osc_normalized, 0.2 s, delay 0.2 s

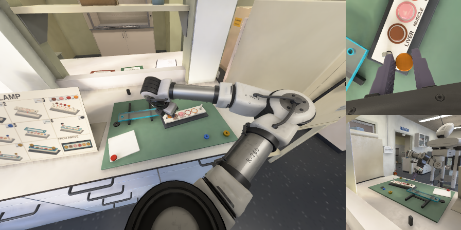R 664 37 103, 38 -23 -90, -53 -85 0, 25. Base. Head 3 46. Camera 251 4 518, 70 3 -71, 5 -100 0

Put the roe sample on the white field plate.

[0.166, -0.236, 0.022, -0.012, 0.004, -0.035, 0.55, 0.000, 0.000, 0.000, 0.000, 0.000]
